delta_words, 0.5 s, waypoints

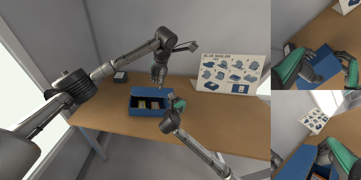R 201 359 391, -12 33 94, 99 0 12, 0, tips 18 40 124, 20 52 125, 3 52 124, -12 49 120, -27 50 109. L 122 262 389, -3 96 -28, -13 -28 -95, 76, tips 15 -1 124, 21 -93 126, 4 -92 125, -13 -93 122, -27 -94 107. Base. Camera 479, -1 61 80, 100 2 0

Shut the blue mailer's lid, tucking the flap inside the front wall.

R down 6 tipnear 1t503531484i499479490m501494497r500500500l494501500 L right 9 down 4 away 2 tipaway 0 close 1i500500500m500500500r500500500 B500500500
